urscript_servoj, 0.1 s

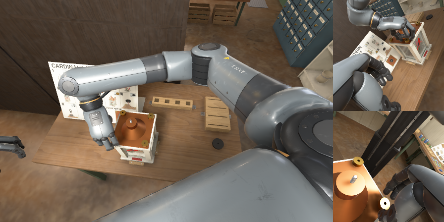R joints 70 24 -72 93 110 -92 -96, 392 65 1076, 0 1 -100, -100 6 0, 30, tips 17 23 124, 26 70 125, 6 70 125, -13 41 67. L joints 93 124 -121 120 -47 45 104, 386 329 1168, -1 1 -100, -50 87 1, 45, tips 17 -16 123, 26 -77 125, 6 -77 125, -13 -40 66. Torso joints 853. Base. Head -23 57. Camera 115 -27 1594, 50 -21 -84, -39 -92 0
servoj([1.2189, 0.4124, -1.2547, 1.6193, 1.9142, -1.6048, -1.6682]) # right
rq_move(174) # right
set_thumb([0.017, 0.023, 0.124]) # right
set_index([0.026, 0.070, 0.125]) # right
set_middle([0.006, 0.070, 0.125]) # right
set_ring([-0.013, 0.041, 0.067]) # right
servoj([1.6312, 2.1594, -2.1186, 2.0952, -0.8158, 0.7928, 1.8194]) # left
rq_move(137) # left
set_thumb([0.017, -0.016, 0.123]) # left
set_index([0.026, -0.077, 0.125]) # left
set_middle([0.006, -0.077, 0.125]) # left
set_ring([-0.013, -0.040, 0.066]) # left
set_torso([0.853])
set_base([0.000, 0.000, 0.0000])
set_head([-0.4014, 1.0008])

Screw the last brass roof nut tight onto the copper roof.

servoj([1.2734, 0.3290, -1.2957, 1.5475, 1.9115, -1.7381, -1.8860]) # right
set_index([0.025, 0.070, 0.125]) # right
servoj([1.6309, 2.1585, -2.1194, 2.0966, -0.8161, 0.7906, 1.8200]) # left
set_index([0.027, -0.077, 0.125]) # left
set_base([0.000, 0.000, -0.0002])
